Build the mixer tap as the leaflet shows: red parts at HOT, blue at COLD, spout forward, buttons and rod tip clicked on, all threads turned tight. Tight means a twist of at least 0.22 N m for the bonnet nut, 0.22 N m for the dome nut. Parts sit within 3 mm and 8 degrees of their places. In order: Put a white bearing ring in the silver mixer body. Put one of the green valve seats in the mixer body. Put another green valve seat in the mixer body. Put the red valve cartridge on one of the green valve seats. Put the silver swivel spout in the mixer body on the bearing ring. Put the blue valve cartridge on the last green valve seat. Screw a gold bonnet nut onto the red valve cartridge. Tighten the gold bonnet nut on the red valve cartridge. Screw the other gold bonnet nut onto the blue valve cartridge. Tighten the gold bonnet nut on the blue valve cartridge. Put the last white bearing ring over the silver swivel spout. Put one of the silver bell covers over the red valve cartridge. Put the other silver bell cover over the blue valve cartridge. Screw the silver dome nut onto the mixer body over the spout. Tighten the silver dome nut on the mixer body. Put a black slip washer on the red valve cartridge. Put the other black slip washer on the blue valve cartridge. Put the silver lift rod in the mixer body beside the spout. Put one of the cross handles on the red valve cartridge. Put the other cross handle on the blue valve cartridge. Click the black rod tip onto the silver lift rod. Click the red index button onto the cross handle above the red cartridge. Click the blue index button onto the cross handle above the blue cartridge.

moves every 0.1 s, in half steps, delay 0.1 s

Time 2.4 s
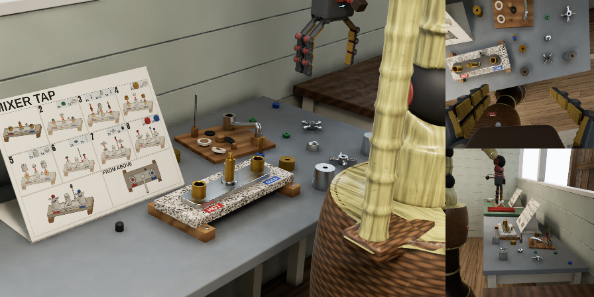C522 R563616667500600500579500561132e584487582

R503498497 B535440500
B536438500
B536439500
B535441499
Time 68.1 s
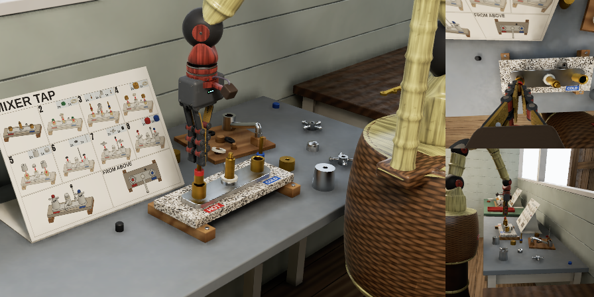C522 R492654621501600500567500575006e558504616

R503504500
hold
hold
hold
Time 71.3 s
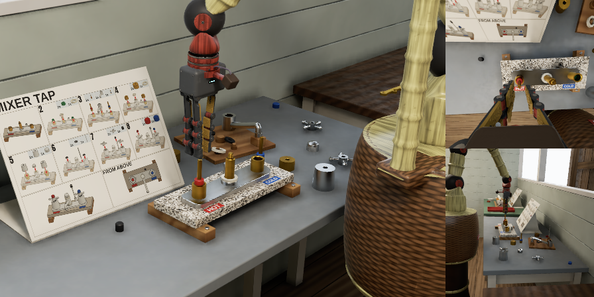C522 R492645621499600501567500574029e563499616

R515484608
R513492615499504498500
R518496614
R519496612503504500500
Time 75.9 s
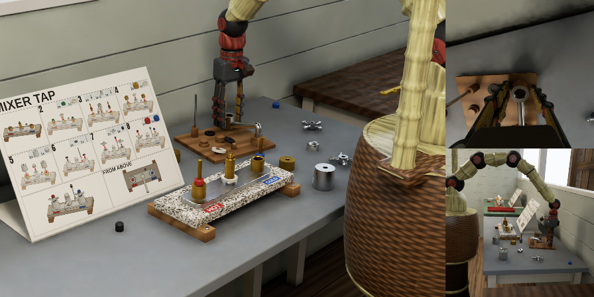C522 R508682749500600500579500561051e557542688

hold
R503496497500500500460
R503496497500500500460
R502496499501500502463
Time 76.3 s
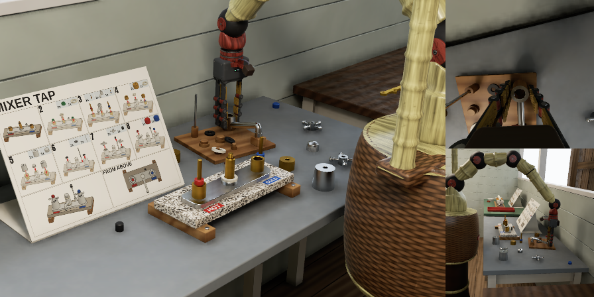C522 R508682749500600500579500562036e557542688

hold
hold
hold
hold
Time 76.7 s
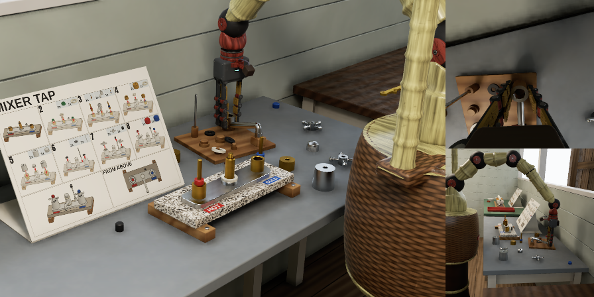C522 R508682749500600501579500562036e557542687

hold
hold
R502474499
R502448499
R502414499
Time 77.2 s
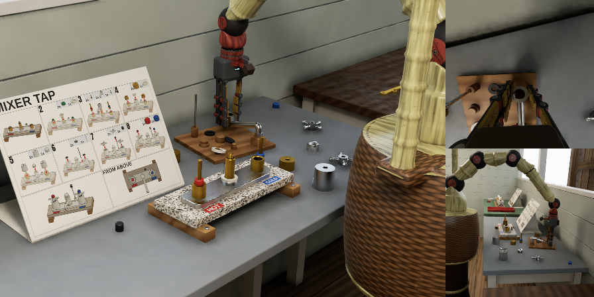C522 R508679749500600501579500562036e557541687

R503396497499498498500
R504384489499496498500
R504386473497496500500
R501398449497496500500
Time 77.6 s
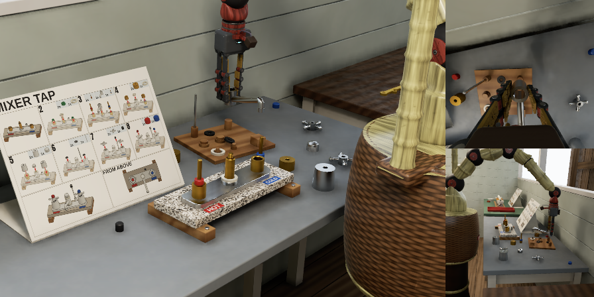C522 R508659747499600501578500563036e561528682

R503414426499496498500
R503440405499494498500
R503462392499494498500
R502482385496494498500
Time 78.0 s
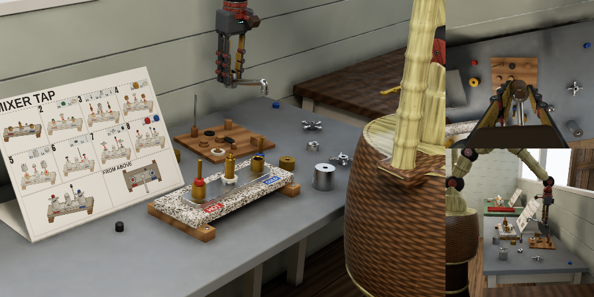C522 R508644731499600501576500566036e566513669

R502490385496494498500
R505496385496494498500
R507496384499494498500
R505496383499494498500
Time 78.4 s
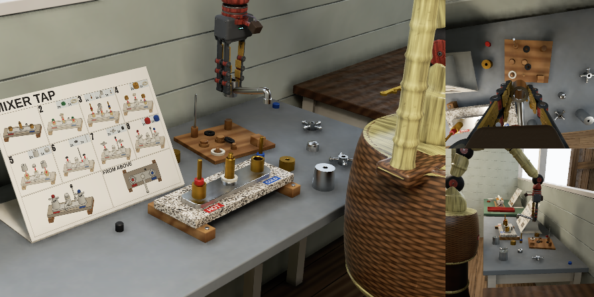C522 R508643708500600501573500568036e568505656

R504494384497494500500
R504496384497494500500
R505496385497494500500
R505496385497494500500
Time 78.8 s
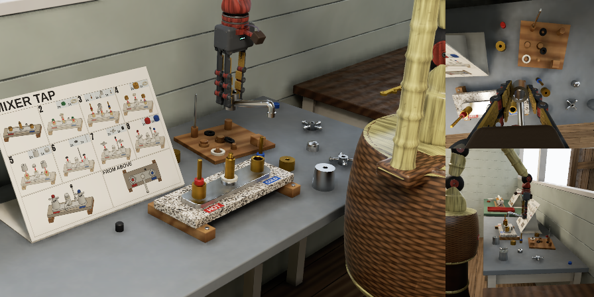C522 R508643684500600502570499571036e571500644

R504496384496494498500
R504498384496494498500
R505500385497494500500
R503502392
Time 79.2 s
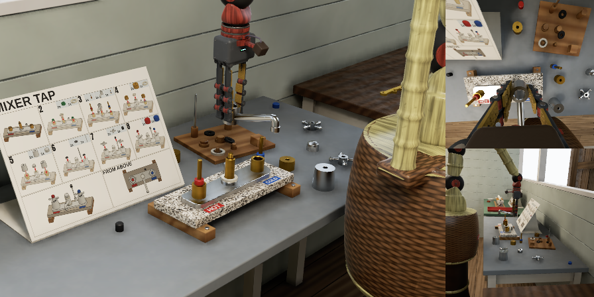C522 R508643660500600501567499574036e573496633

R504508402497496500500
R503516424
R504522446
R504520473
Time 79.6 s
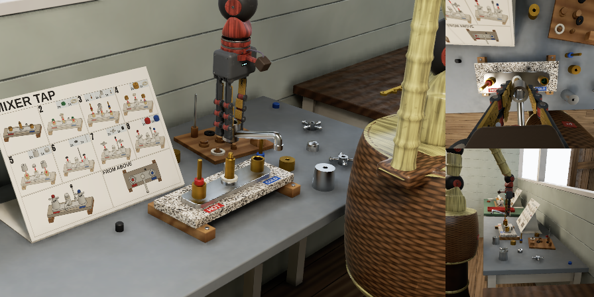C522 R508646642500600501565499576036e573495625

R504516489
hold
R503500500
hold
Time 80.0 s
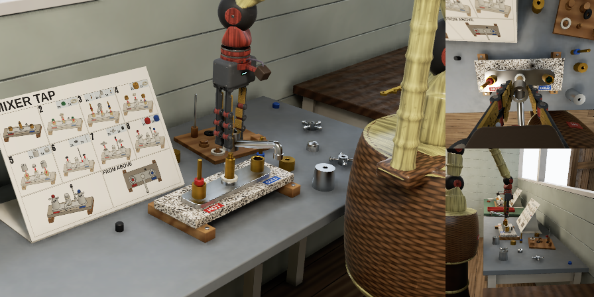C522 R508649639500600500565500576036e571497624

hold
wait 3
R504504499
R504514499
R504520499
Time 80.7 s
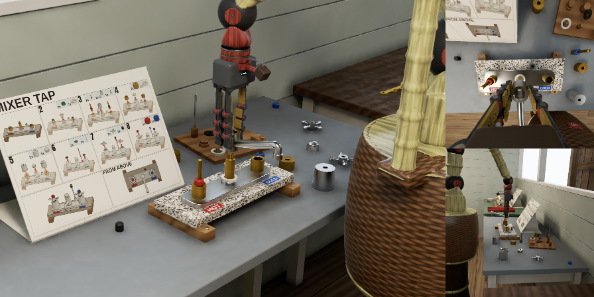C522 R508650639500600500565500576036e570497624

R503516500
R503514500
R503510500
R504508499
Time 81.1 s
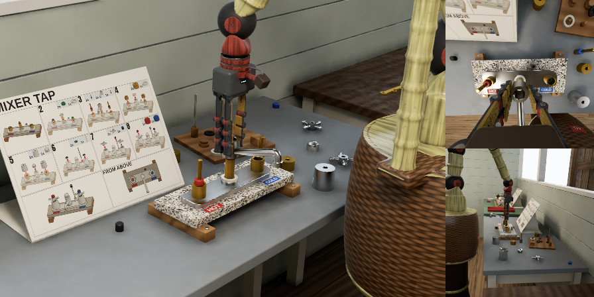C522 R508654639500600500565500576036e567500625

R504506499
R503504500
hold
hold
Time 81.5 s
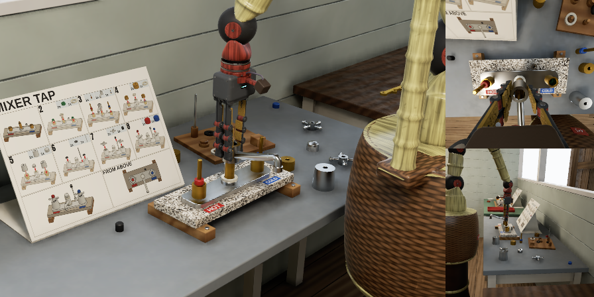C522 R509657639500600500565500576036e566501625

hold
R503506497
R503518497
R503526500
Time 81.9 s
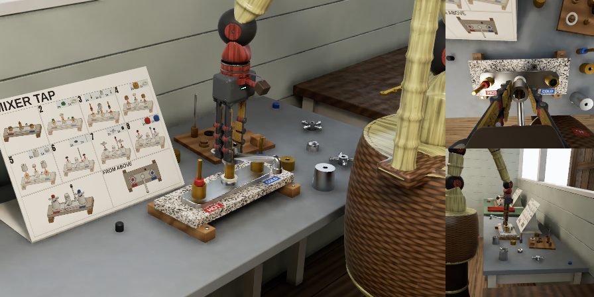C522 R508658639500600500566500576036e565501625

R503526500499500498500
R503524500
R503522497
R503520497
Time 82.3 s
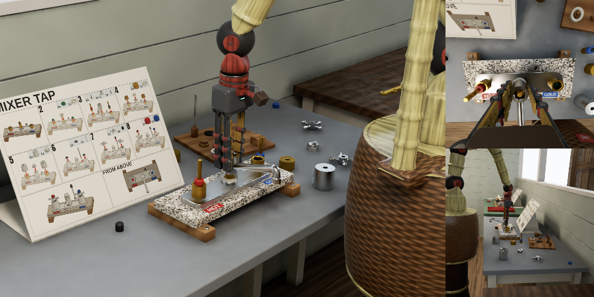C522 R508664639500600500566500576036e561505626

R503516497
hold
hold
hold
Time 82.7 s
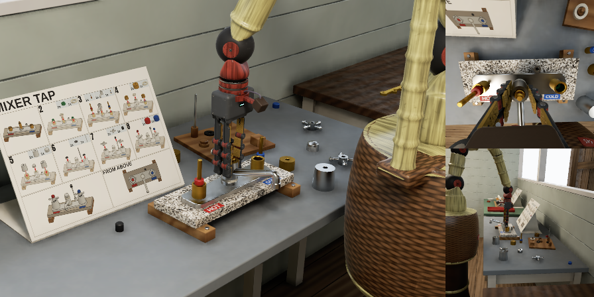C522 R508667639500600500565500576036e559507627

R503500497500500500511
hold
hold
hold
hold
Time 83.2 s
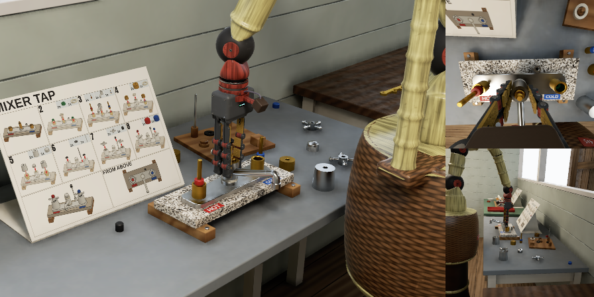C522 R508667639500600500565500576039e558507627

hold
hold
hold
hold
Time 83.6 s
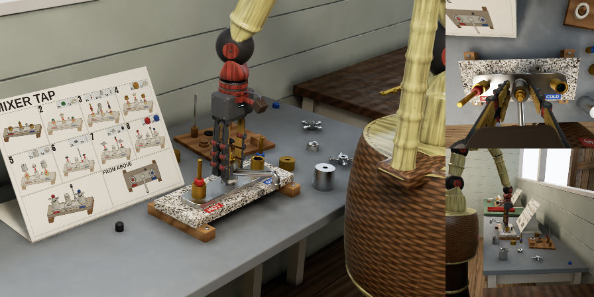C522 R508667639500600500565500576047e558507627

hold
R503476500
R503452500
R501422502
R504408505
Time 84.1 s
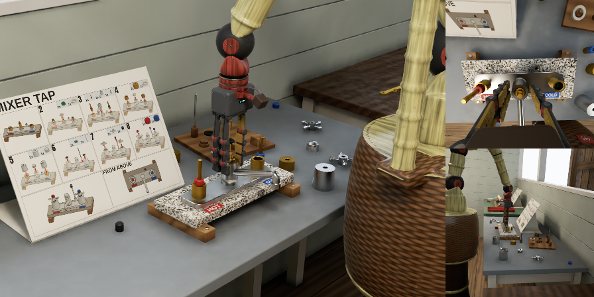C522 R508663639500600500565500576047e561505626

R513418528
R522440557
R532468583
R533486598500502500500
